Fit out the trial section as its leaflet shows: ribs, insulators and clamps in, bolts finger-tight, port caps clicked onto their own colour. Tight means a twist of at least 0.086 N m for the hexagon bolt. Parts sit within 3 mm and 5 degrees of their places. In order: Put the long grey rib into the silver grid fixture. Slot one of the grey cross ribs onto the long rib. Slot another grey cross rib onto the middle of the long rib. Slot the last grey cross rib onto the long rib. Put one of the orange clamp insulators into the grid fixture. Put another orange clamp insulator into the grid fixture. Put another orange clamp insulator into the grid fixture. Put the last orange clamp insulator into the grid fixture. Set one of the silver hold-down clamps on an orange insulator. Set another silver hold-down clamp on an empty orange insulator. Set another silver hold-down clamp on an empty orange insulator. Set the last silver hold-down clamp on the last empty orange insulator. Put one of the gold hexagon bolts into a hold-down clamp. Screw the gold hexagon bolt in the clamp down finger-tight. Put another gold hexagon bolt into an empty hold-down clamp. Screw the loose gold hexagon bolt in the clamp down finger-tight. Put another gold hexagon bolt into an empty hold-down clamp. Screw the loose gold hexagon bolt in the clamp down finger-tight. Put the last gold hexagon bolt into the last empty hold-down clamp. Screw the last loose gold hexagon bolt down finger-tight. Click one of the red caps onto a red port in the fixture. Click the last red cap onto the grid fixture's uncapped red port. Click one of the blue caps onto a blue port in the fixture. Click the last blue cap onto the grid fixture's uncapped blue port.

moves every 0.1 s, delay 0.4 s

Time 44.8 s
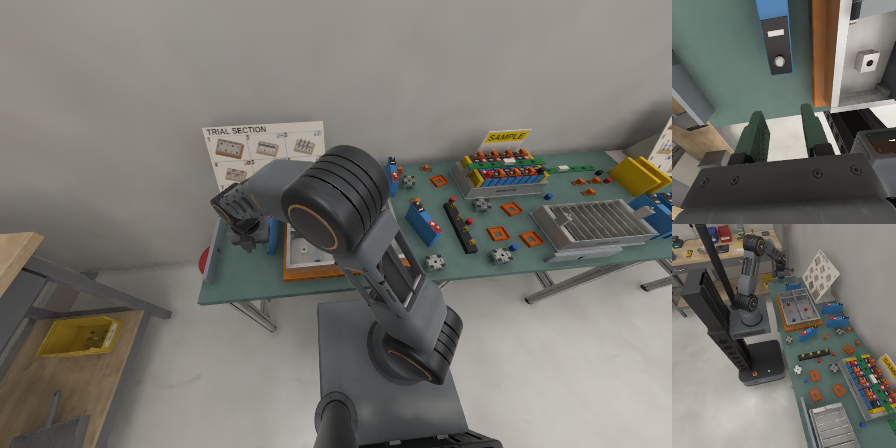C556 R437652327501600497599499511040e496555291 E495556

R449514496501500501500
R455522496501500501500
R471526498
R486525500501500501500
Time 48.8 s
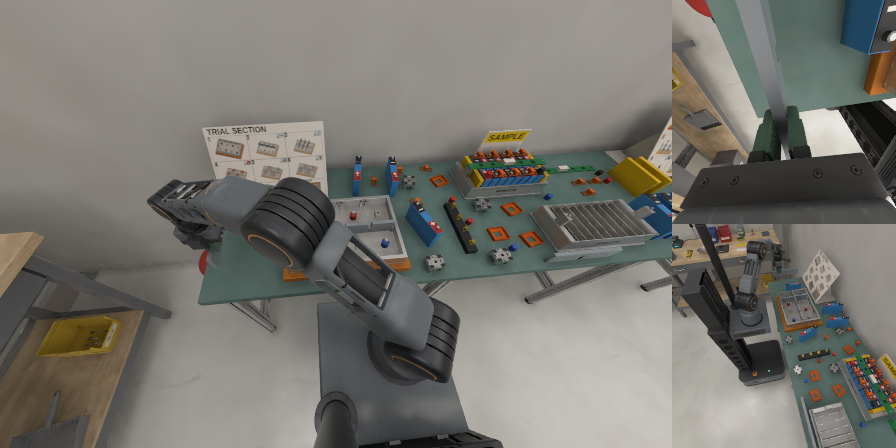C556 R414646325500600499599500510012e483567291 E495556

R558499508
R558499508
R557499508
R558499508
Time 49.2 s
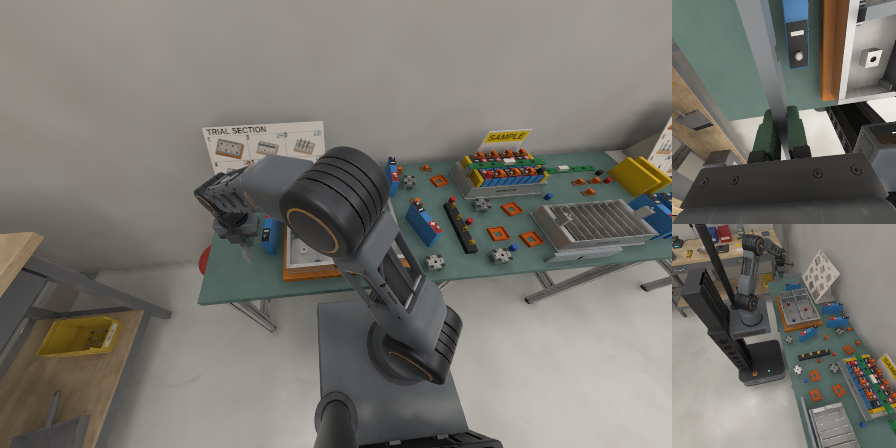C556 R438644328500600499599500510012e498553289 E495556

R558500509
R558501509
R558501508
R557503508
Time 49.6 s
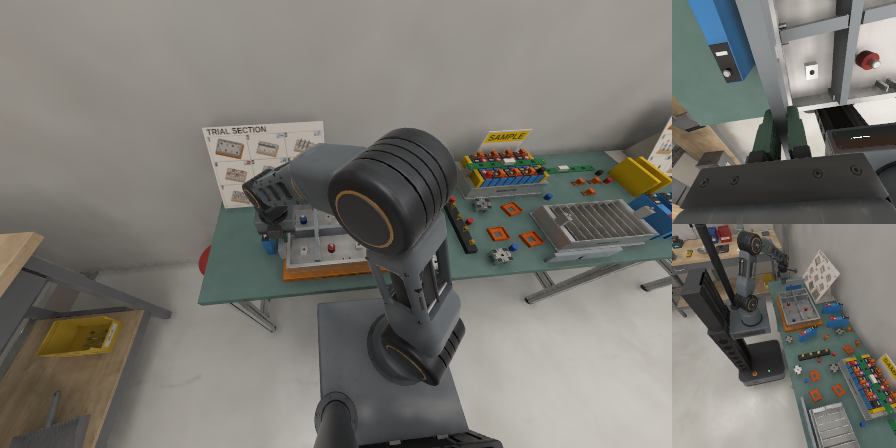C556 R461644332500600499599501510012e512546287 E495556

R554505508
R546509507
R535510505502499499500
R523512504
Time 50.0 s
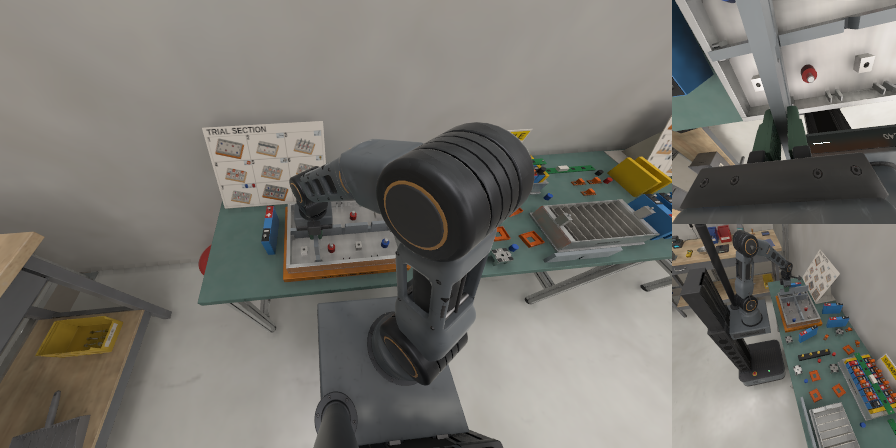C556 R486645335499600499599501510012e523542283 E495556

R513512503501500500500
R506508501
hold
hold
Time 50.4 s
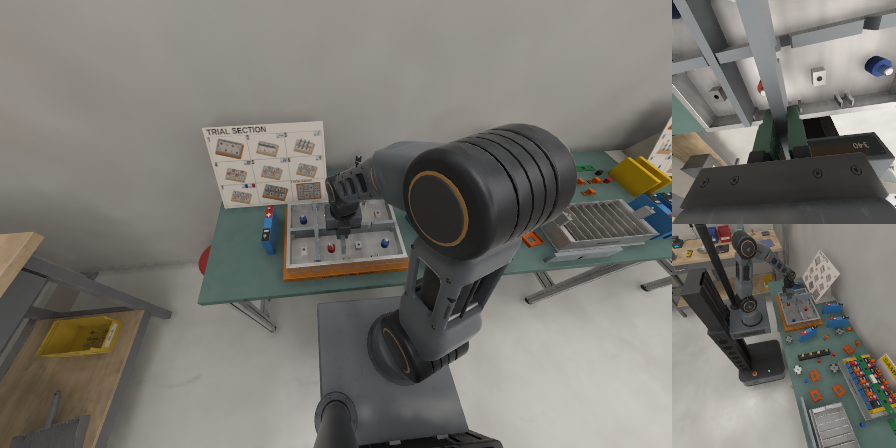C556 R503649338500600500599500511012e529541282 E495556

hold
R500499501
R499500501502499500500
R499502501
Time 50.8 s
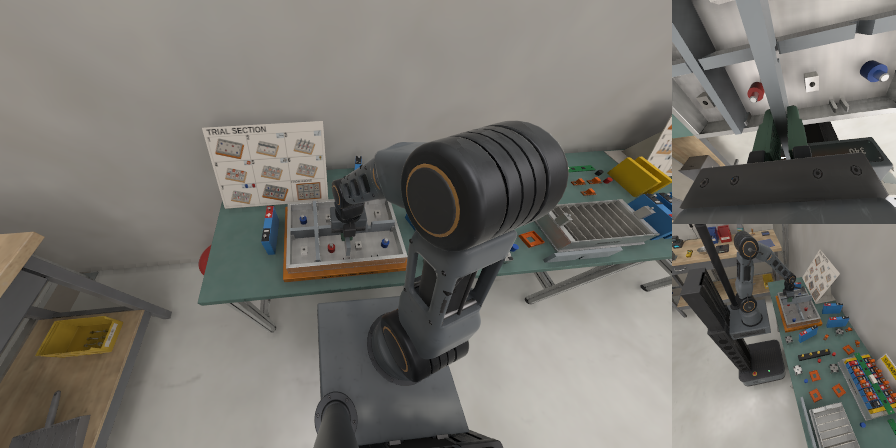C556 R505652338500600499599501511012e529541285 E495556

R499504500
R500504500501500500500
R500504500
R500505500
R500505500
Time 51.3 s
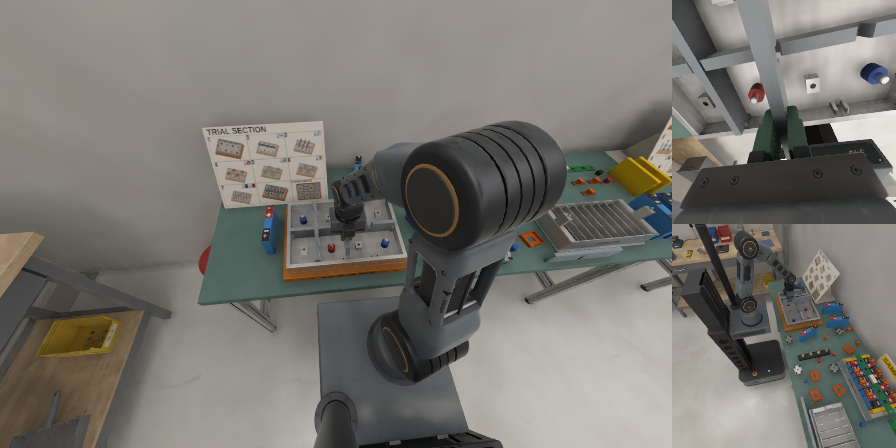C556 R505653339500600500599500512012e529541285 E495556

R500505500
R500504500
R500505500
R500505501
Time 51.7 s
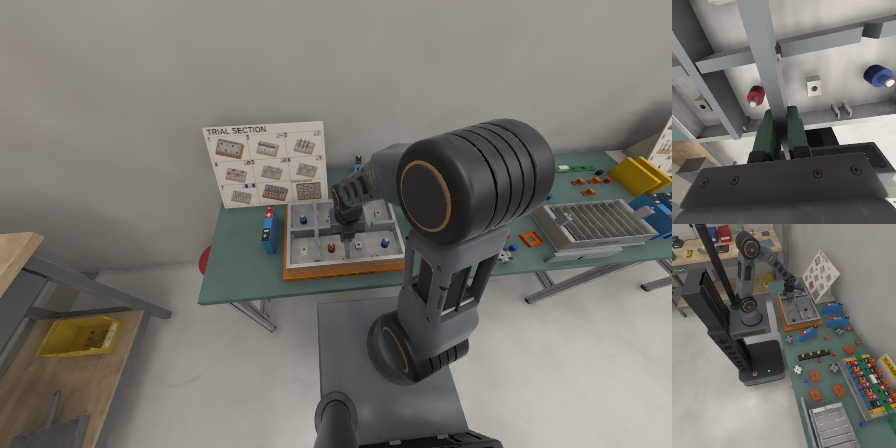C556 R505655339500600500599500512012e528542287 E495556

R500505501
R500504501
R500504500
R500505500
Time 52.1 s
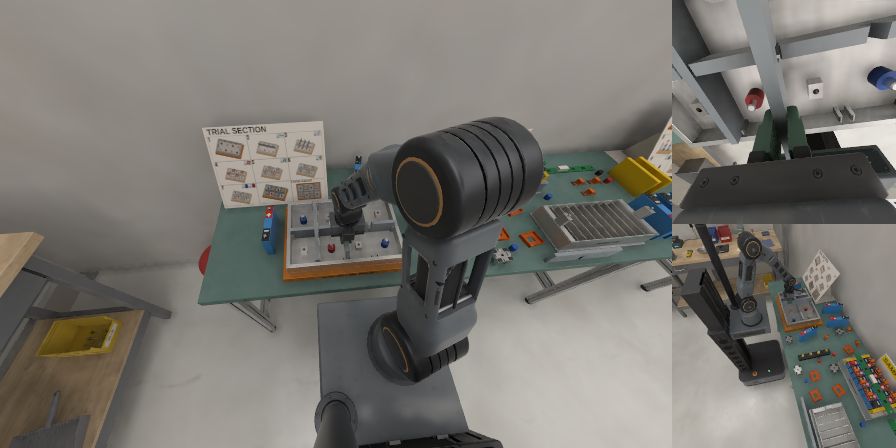C556 R505658339500600500599500512012e527542288 E495556

R500505500
R500505501501500500500
R500505501
R500505500
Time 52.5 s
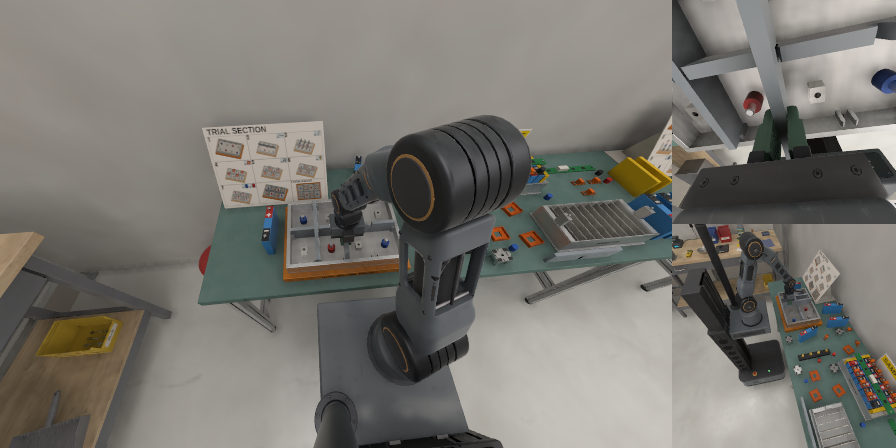C556 R505660339500600500599500511012e526543290 E495556

R500504500
R500504500
R500505500
R500505500
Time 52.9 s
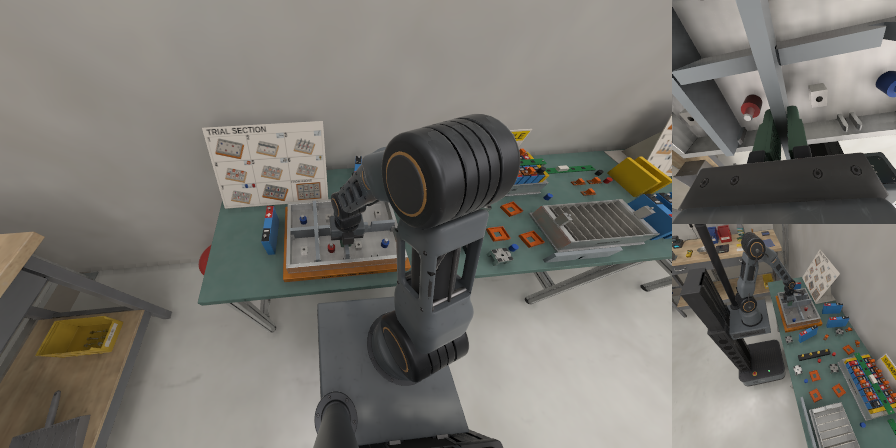C556 R505663339500600501599500511012e525544293 E495556

R500504500
R500504500
R500504500
hold
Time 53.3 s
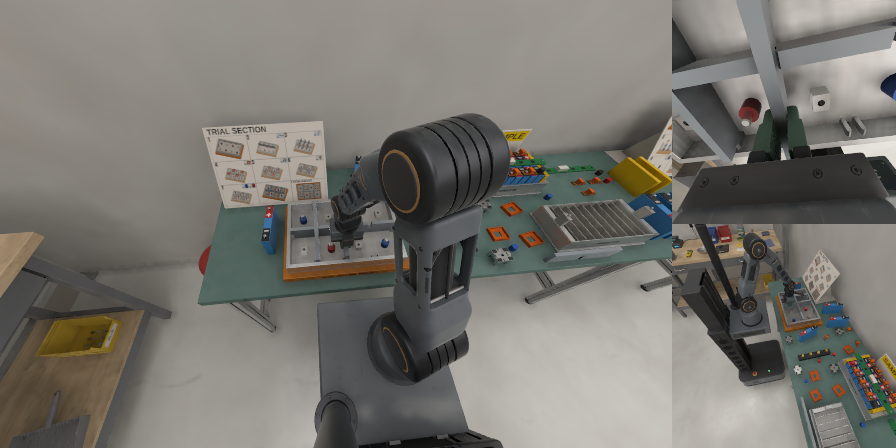C556 R505665339500600501599500511012e524545294 E495556

R500499500
hold
hold
hold
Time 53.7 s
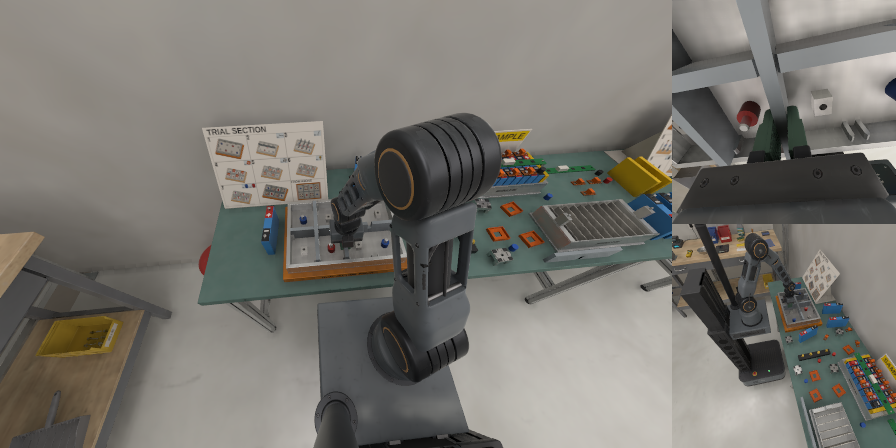C556 R505667339500600501599500511012e524546296 E495556

hold
hold
R500500501500500500514
hold
R500500500
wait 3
R500496500
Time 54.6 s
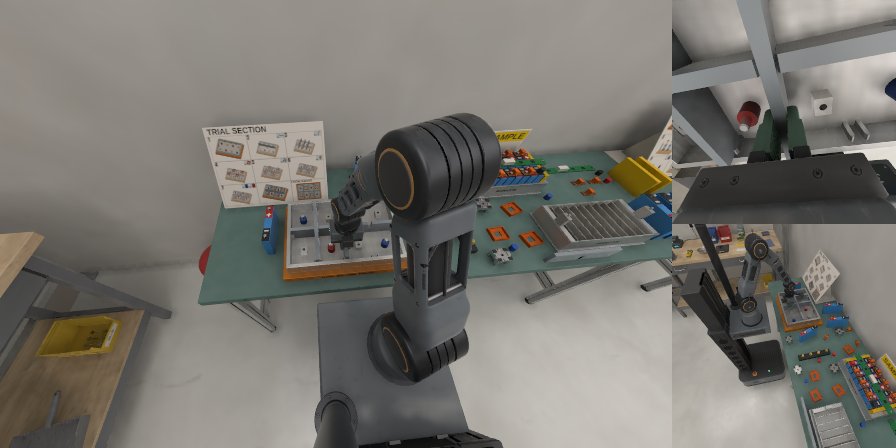C556 R505667339500600501599500511014e524546296 E495556

R501487500
R507478501500502500500
R518472502500506500500
R530475504500511500500
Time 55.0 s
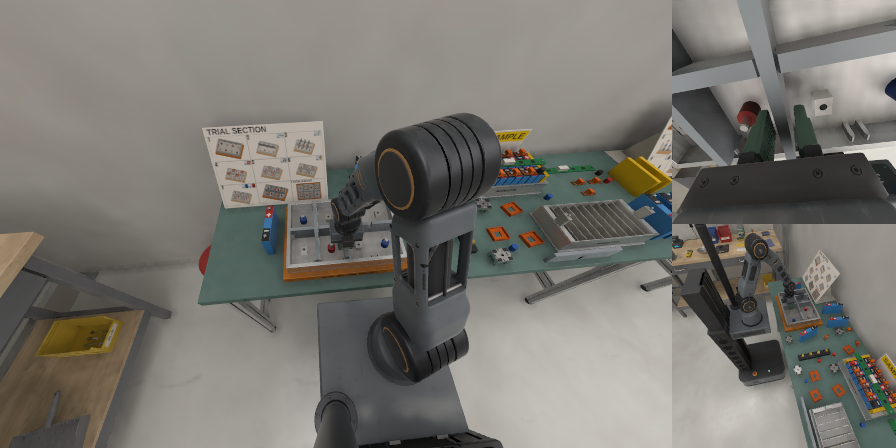C556 R505667339500600501599500511026e524546296 E495556

R542485505500515500500
R549494506500518500500
R551499506499518500500
R552500505500518499500
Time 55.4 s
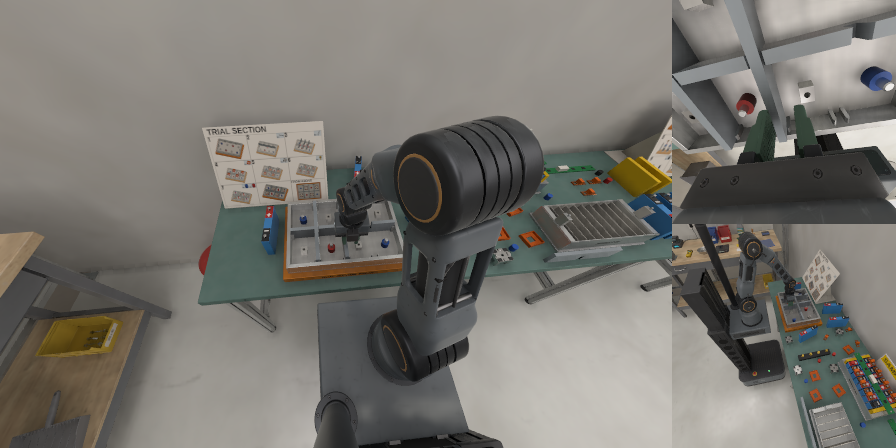C556 R510657339500600501600500506026e528543289 E495556

R552501505500519499500
R551501504500519499500
R549501504500518499500
R542501504500515499500
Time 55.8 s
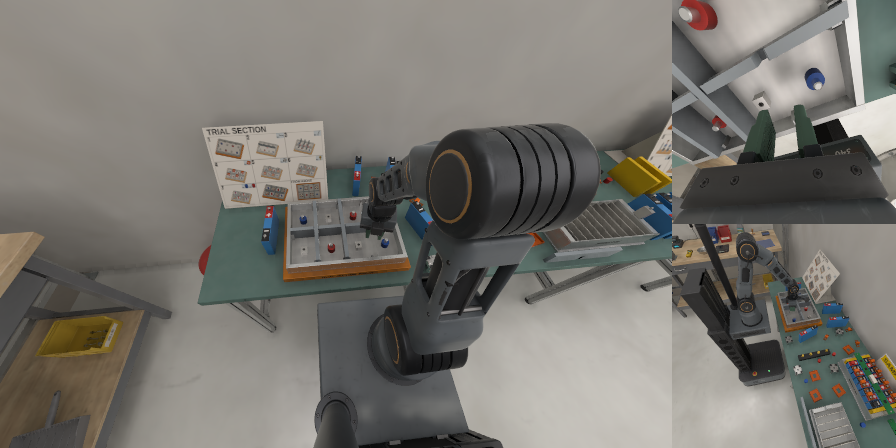C556 R529655342499600500598501481026e535541286 E495556

R532500503500511500500
R520500502500507500500
R509500501
hold
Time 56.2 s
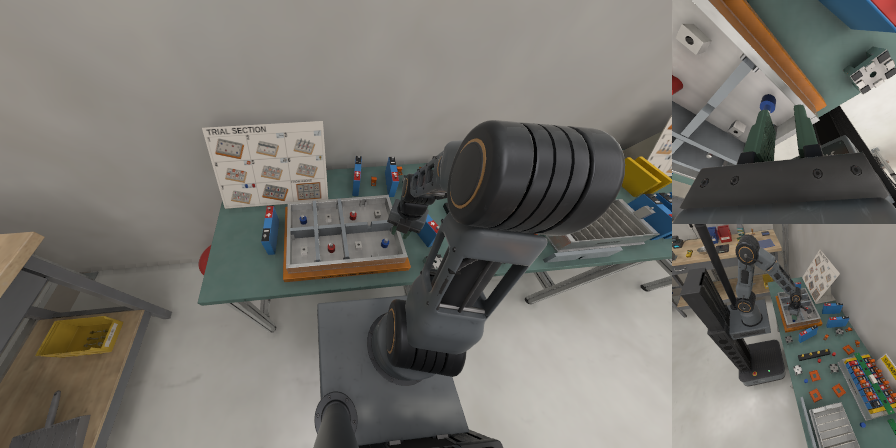C556 R550655344500600501590500456026e540542287 E495556

hold
hold
B500500503
B499500510
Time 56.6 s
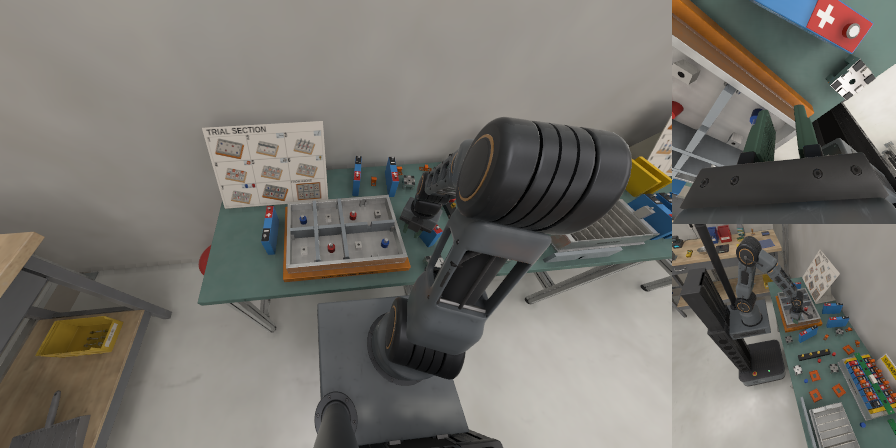C556 R557655345500600501586501448026e543542289 E495556

B498500520
B498500529
B497500536
B497500543
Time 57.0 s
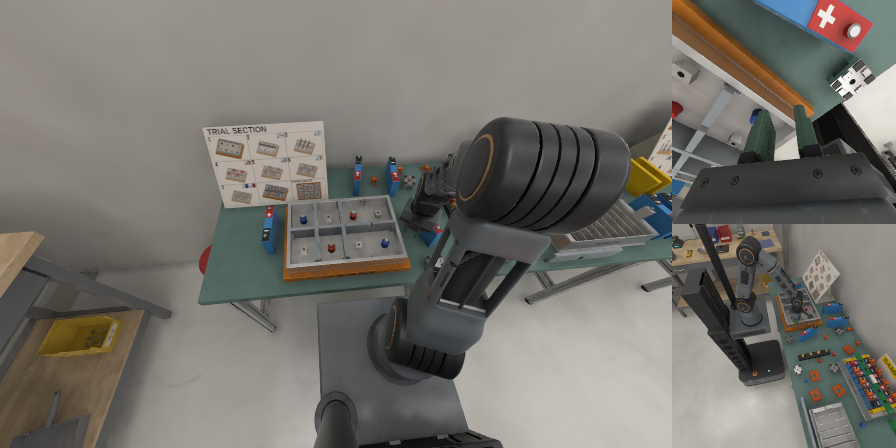C556 R557655345500600501586500449026e543542289 E495556

B496500550
R499500500 B495500556
B495500562
B495500568
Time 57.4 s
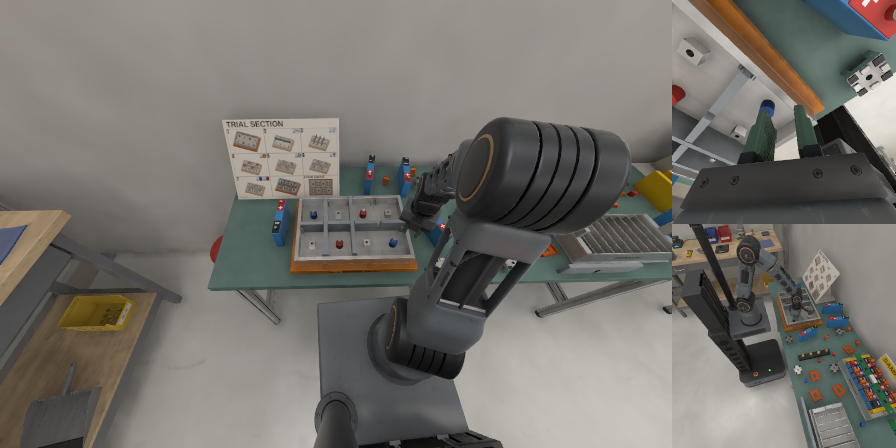C556 R557655345500600501586500449026e544542289 E495556

B494500574
B493500577
B493499580
B493499584
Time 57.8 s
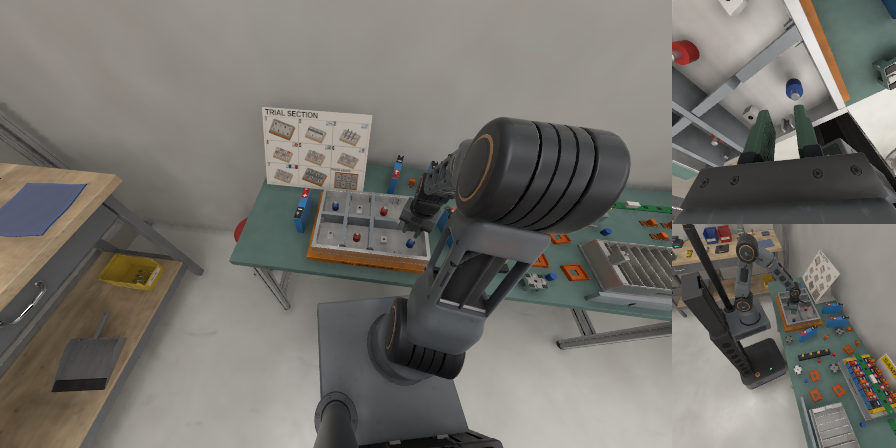C556 R557655345500600501586500449026e544542289 E495556

B493499586
B493499586
B493499587
B493499587
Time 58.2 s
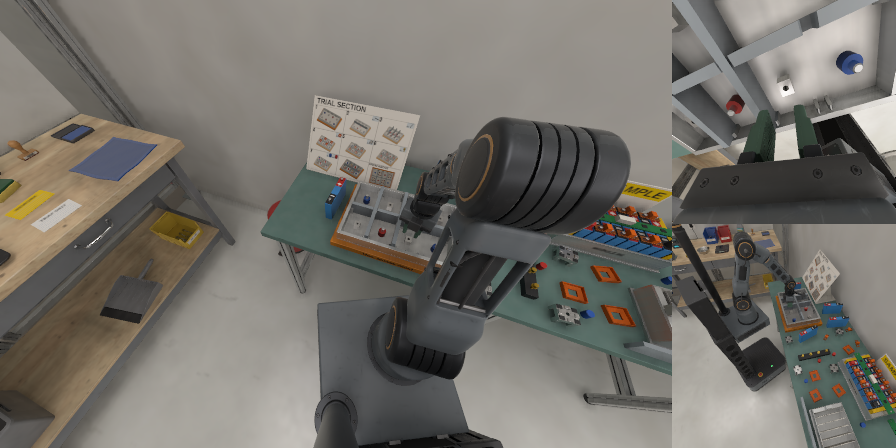C556 R557655345500600501586500449026e544542289 E495556

B493499585
B493499582
B494499579
B494499576
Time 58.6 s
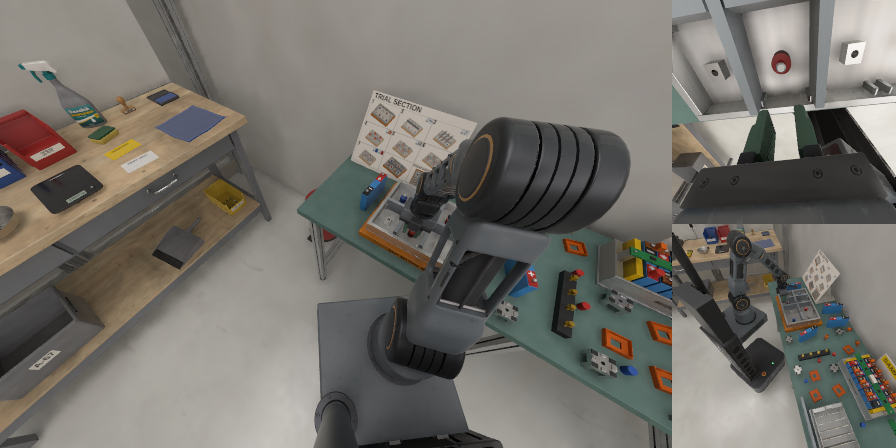C556 R557655345500600501586500449026e544542289 E495556

B494499571
R500500500 B495499566
B496499559
B496499553
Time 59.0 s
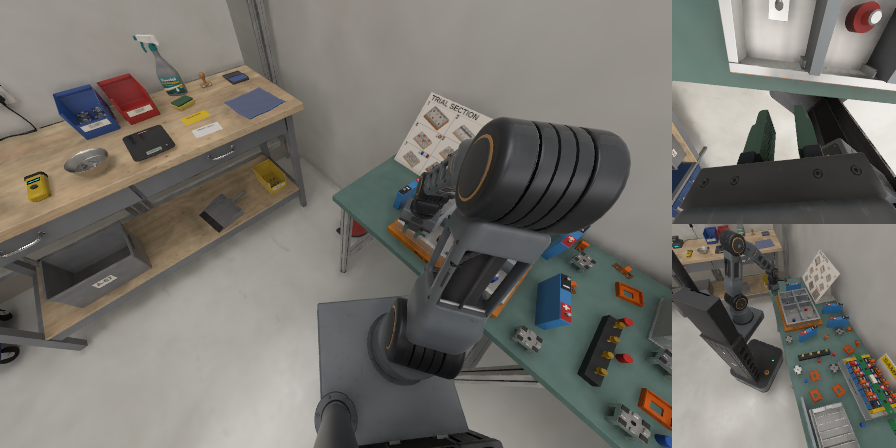C556 R557655345500600501586500449026e544542289 E495556

B496499547
B497500539
R501500500 B497500531
B498500523
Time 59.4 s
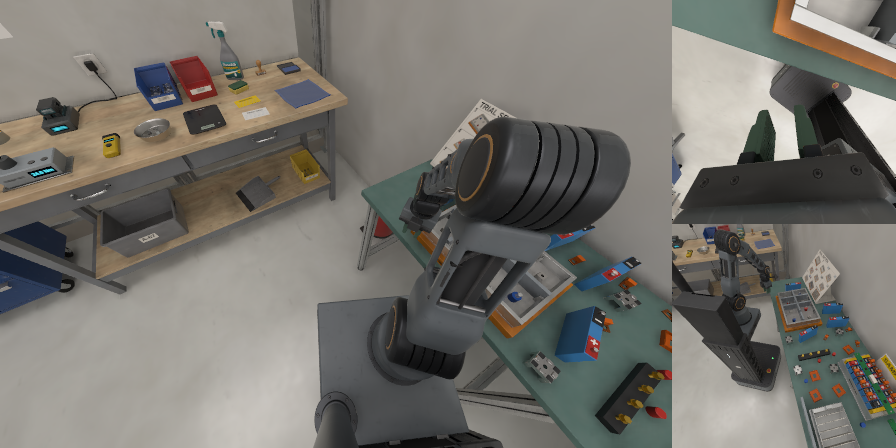C556 R557655345500600501586500449026e544542289 E495556

B499500515
B500500507
B496500499
R501500500 B489500491
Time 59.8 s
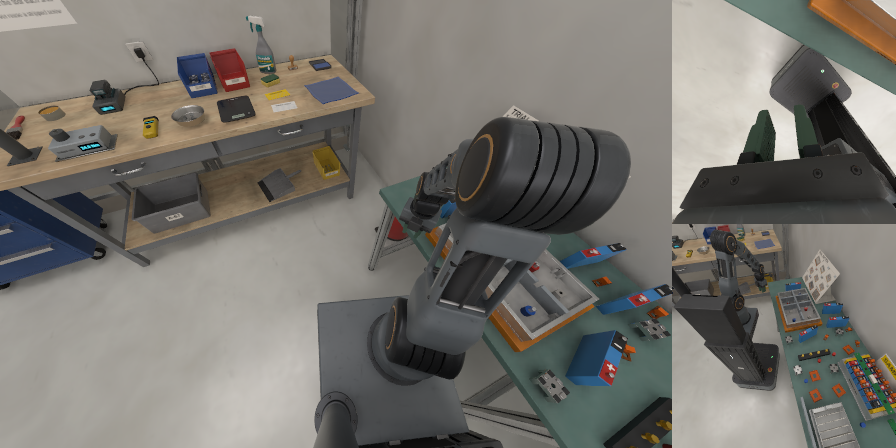C556 R557655345500600501586500449026e544542289 E495556

B480500481
B471500471
B462501463
B454502455
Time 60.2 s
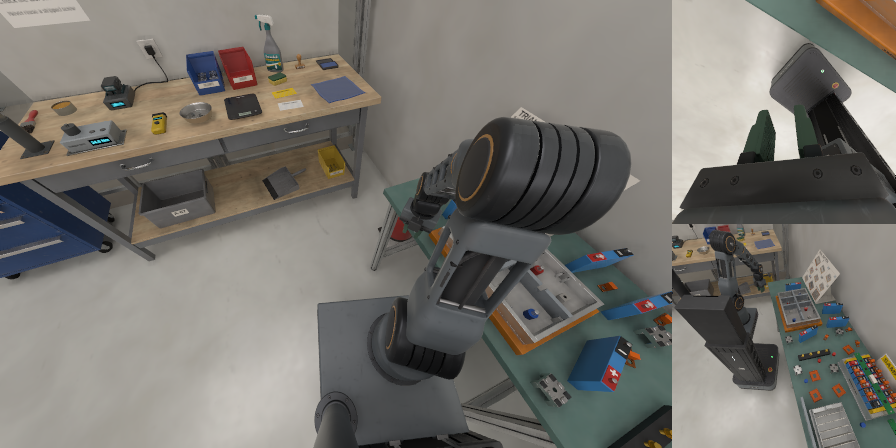C556 R557655345500600501586500449026e543542289 E495556

B448502450
R501500499 B442503446
B436504442
R500500499500501500500 B432504437
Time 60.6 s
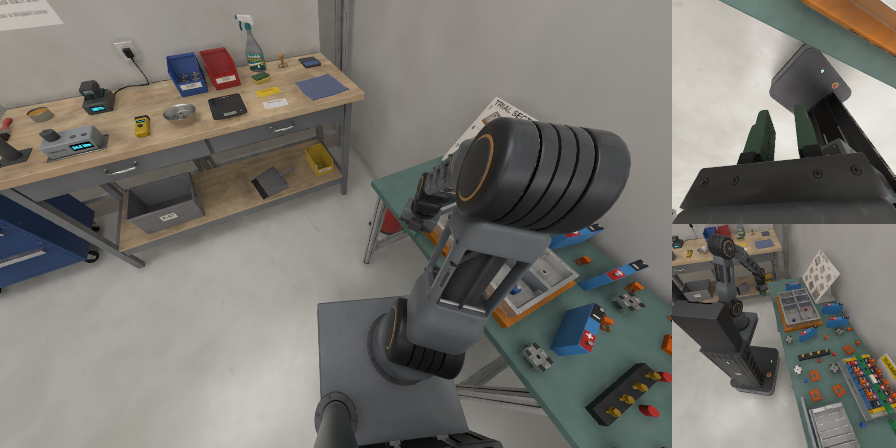C556 R557655345500600501586500449026e543542291 E495556

B429504437
B428505436
B427505435
B428505437
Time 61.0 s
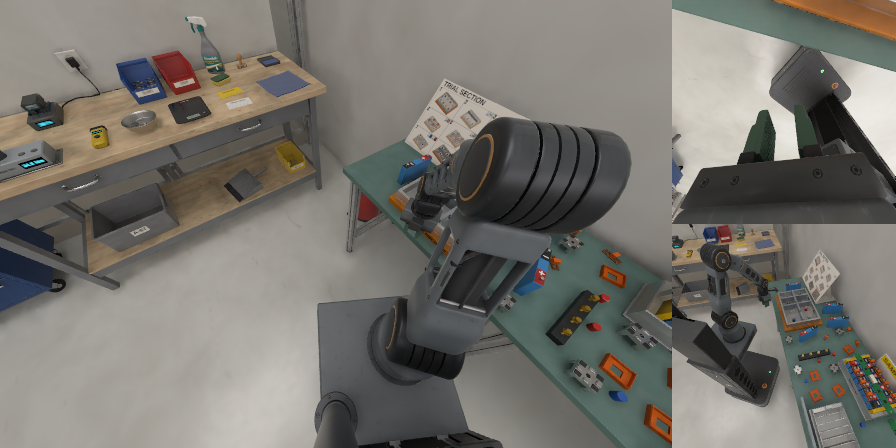C556 R557655345500600501586500448026e542542292 E495556

R500499500 B431504441
B434504443
B439504447
B444503452
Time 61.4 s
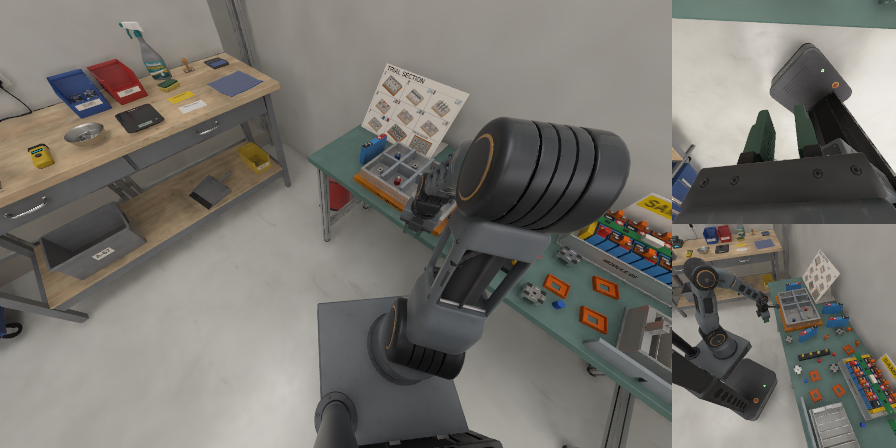C556 R557655345500600501585500448026e542542293 E495556

B451503459
B459502466
R499501501 B467502472
B476501481
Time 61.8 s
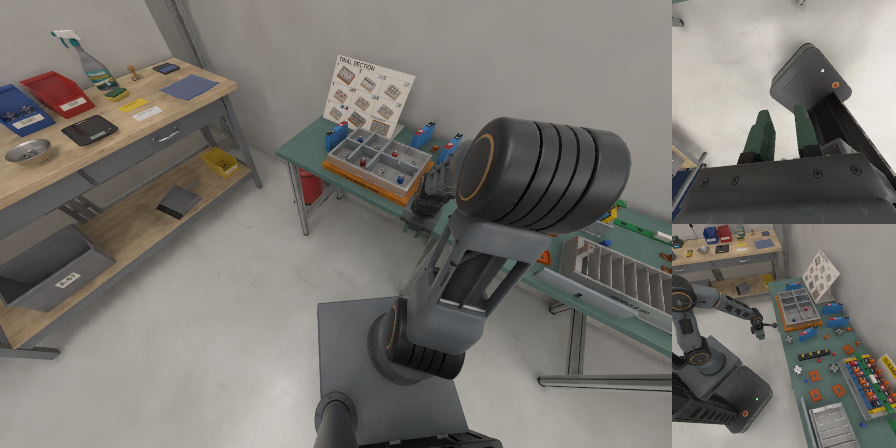C556 R557655345500600501585500448026e542542292 E495556

B485501489
hold
hold
hold
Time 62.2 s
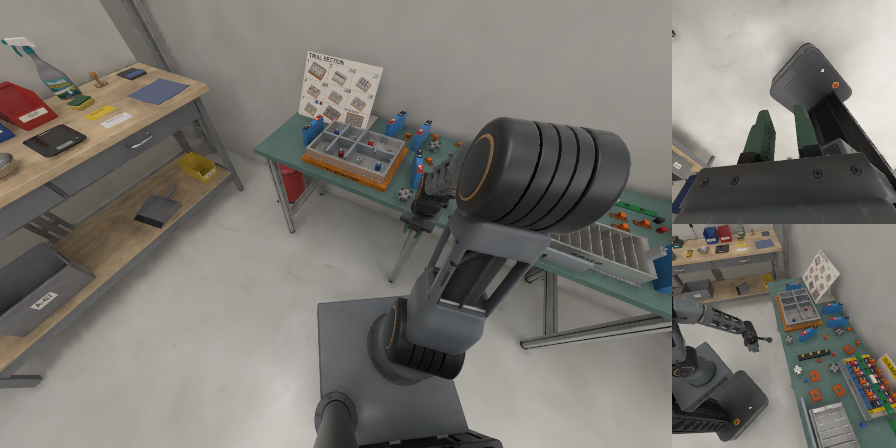C556 R557655345500600501585501448026e543542291 E495556

hold
B500500500
B503500497
B511500489
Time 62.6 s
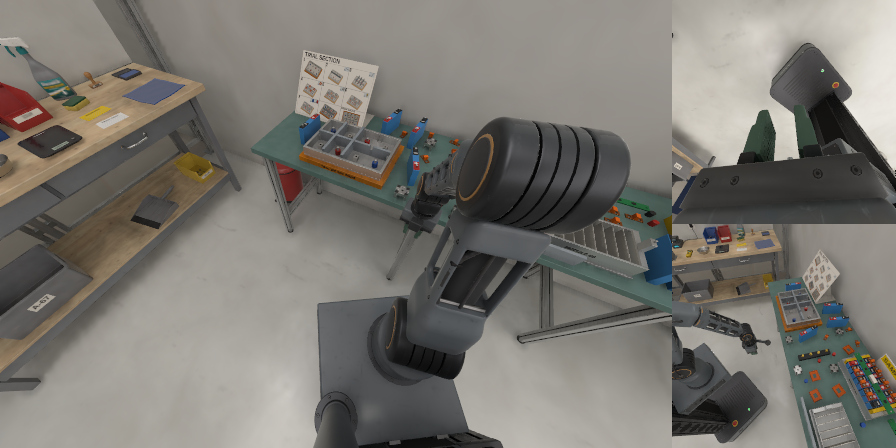C556 R557655345500600501585500448026e543542289 E495556

B523499475
B534499461
R501501501 B545498450
B553497442
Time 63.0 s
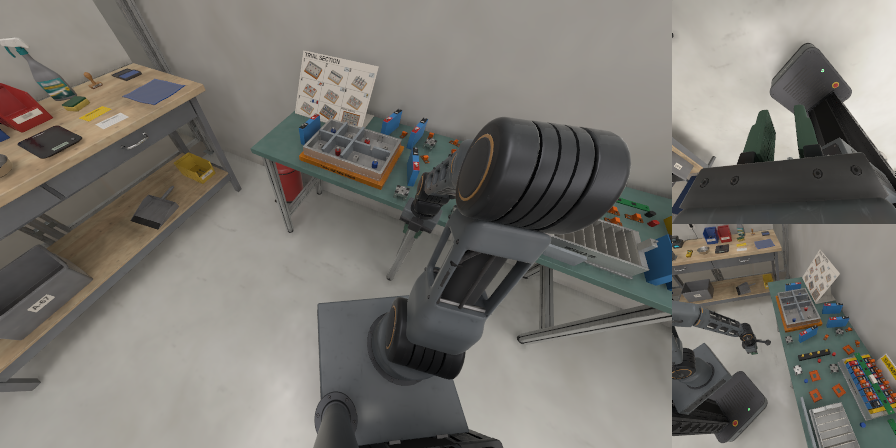C556 R557655345500600501585500448026e543542289 E495556

B560496434
R501500501 B564495431
B568495429
B569495429
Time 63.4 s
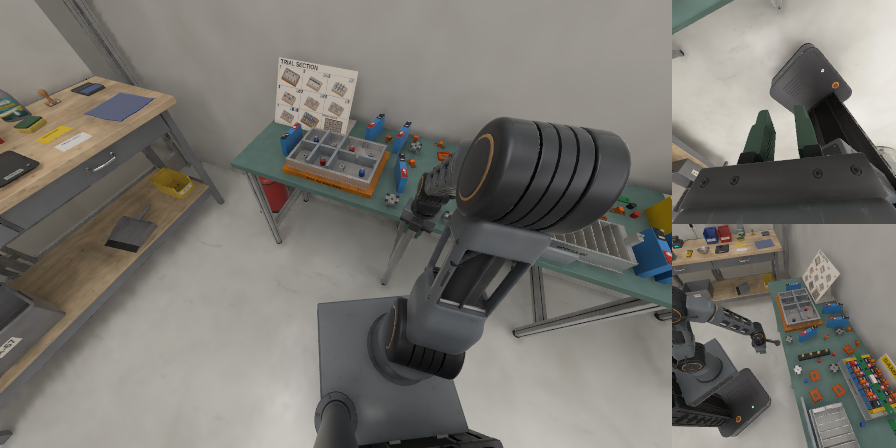C556 R558655345500600501585500448026e543542287 E495556

B568495431
B564495434
B559496441
B552496449
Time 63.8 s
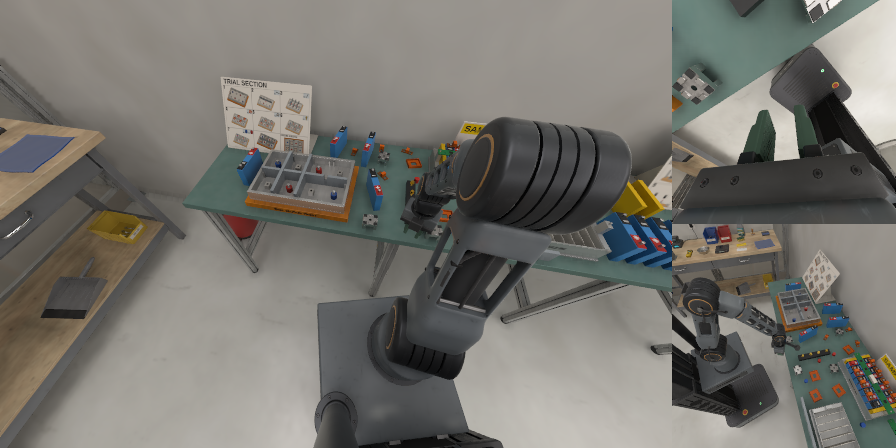C556 R558655345500600501585500448026e543542285 E495556

B542497459
B532498470
R499500499 B522499483
B510499493
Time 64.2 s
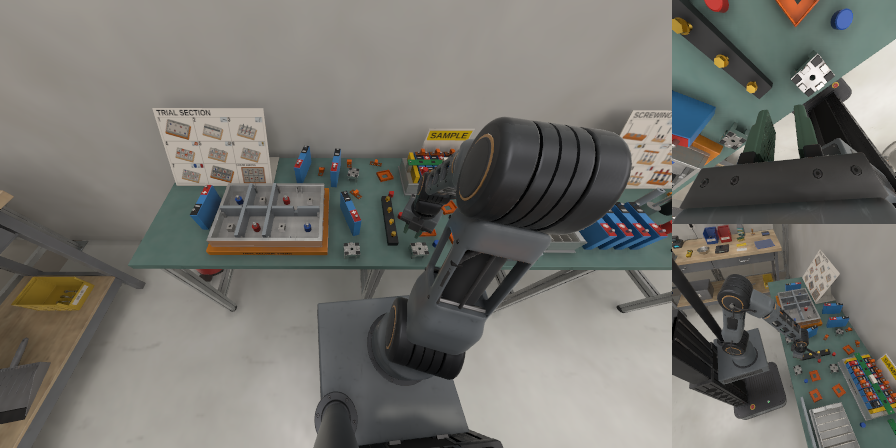C556 R558655345500600500585500448026e543542286 E495556

R499499499
hold
hold
hold
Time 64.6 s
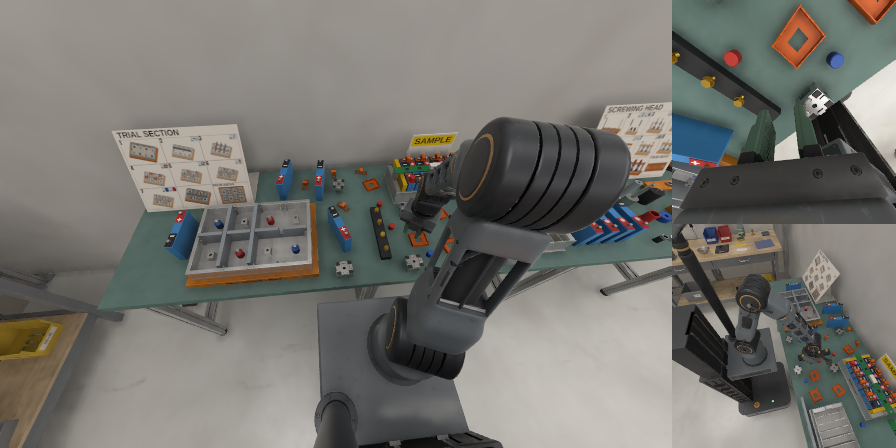C556 R557655344500600500585500448026e544542288 E495556

hold
R504491498500502500514 B500500500
R511482497500505500500
R527481492500513500500
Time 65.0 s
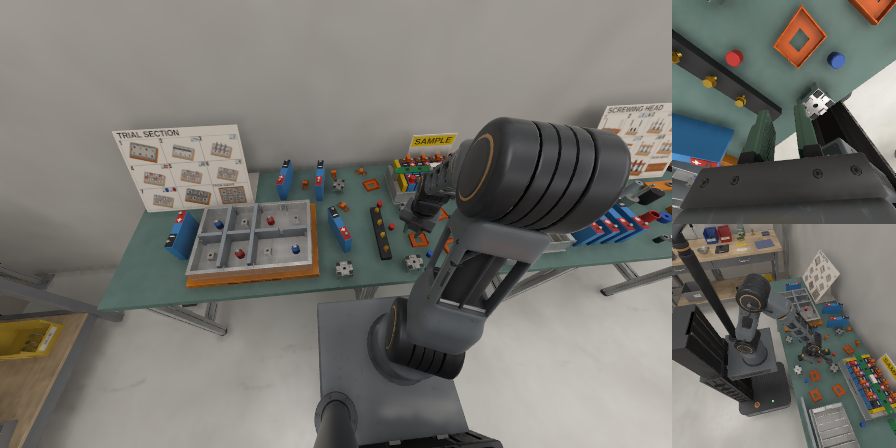C556 R557655345500600501585500448026e543542289 E495556

R543487486500520500500
R553493483500524500500
R555496482500526500500
R555500482499527500500
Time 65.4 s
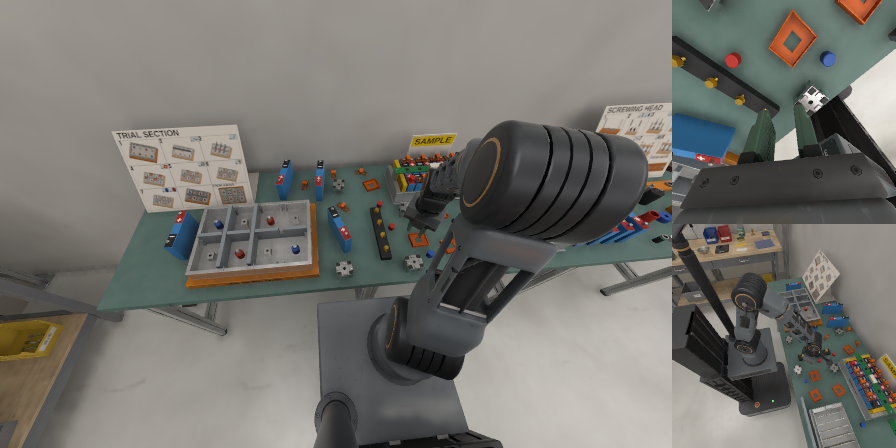C556 R561650344500600501582500443026e543541286 E495556

R556502483499527499500
R556507482499526499500
R553513483500525499500
R547524485500522499500
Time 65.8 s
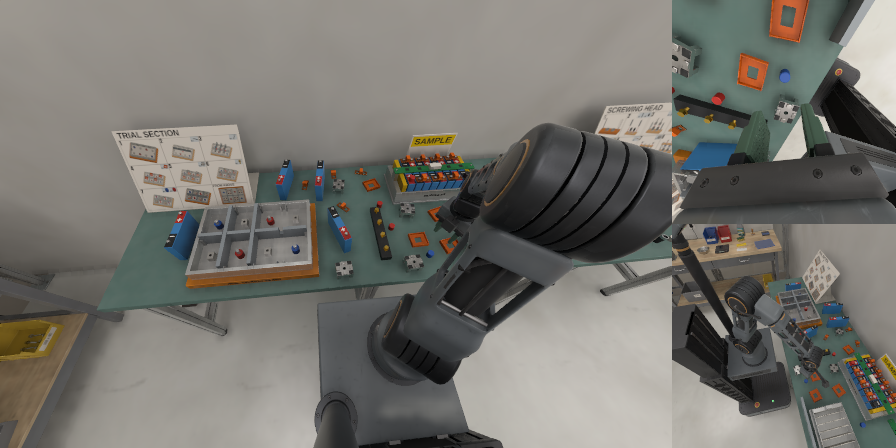C556 R582647337499600501558501418040e548541283 E495556

R538533488500518500500
R523533493499511500500
R511526497500505499500
R503515499
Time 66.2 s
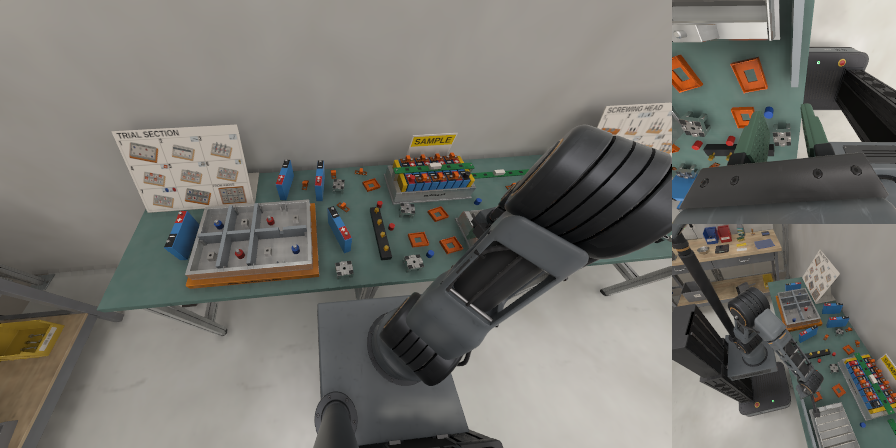C556 R604651330500600501524501403040e558544285 E495556

hold
R500501500
hold
R500502500500500500492
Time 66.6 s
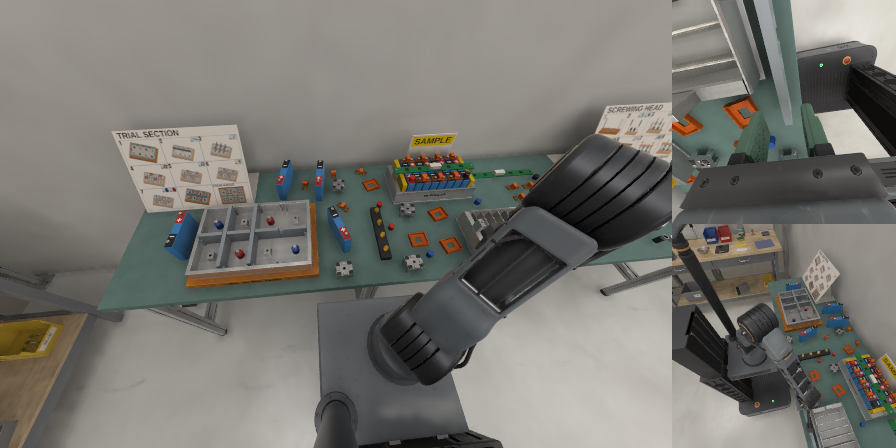C556 R613663328500600500510500401040e569550291 E495556

R499508501
R499516501
R499521501499500500500
R500523500
R500519500
